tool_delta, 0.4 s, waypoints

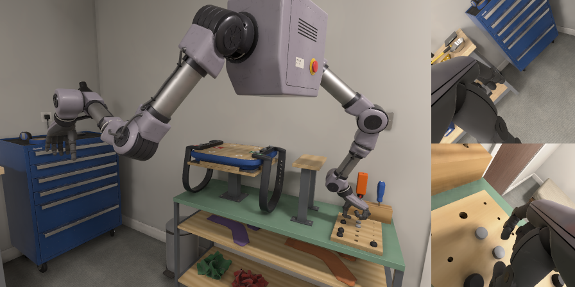R 649 517 1000, -1 100 0, 95 1 -30, 20, tips 15 22 108, 23 71 109, 5 43 74, -11 40 66, -27 37 59. L -536 198 845, 0 100 0, 72 0 -69, 96, tips 15 12 123, 26 -105 124, 5 -106 125, -16 -106 122, -40 -102 103. Base. Camera 1263, 0 17 99, 100 -2 0

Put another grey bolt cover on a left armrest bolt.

R499499509500500500500t500500500i500500500m500500500r500500500l500500500 L499500500t500500500 B500500500
